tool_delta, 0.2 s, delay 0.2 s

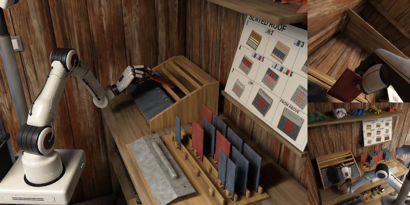R -54 715 1712, 93 19 31, 19 -98 3, 0, tips 22 55 176, 33 77 179, 8 77 178, -14 61 79, -31 59 72. Base. Camera 928, -2 46 89, 100 4 0

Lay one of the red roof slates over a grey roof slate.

R502484503500505500499t505524491i497484494m499486492r500500499l501500501 B500500500
